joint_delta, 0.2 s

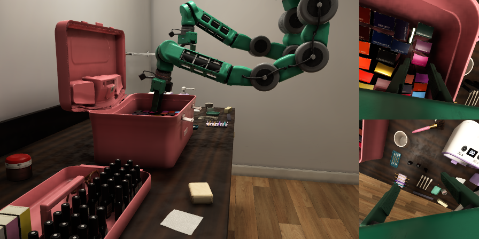R joints -9 -1 93 28 112 163 -101, 503 -140 1041, 3 9 -100, 62 -78 -5, 104. L joints -5 1 50 57 148 115 -35, 577 163 853, 23 -12 -96, -6 -99 11, 42. Torso joints 338. Base. Camera 248 1418 1086, 17 -96 -21, -98 -18 1

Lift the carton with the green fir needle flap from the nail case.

L499500494500505490505500 B500500500
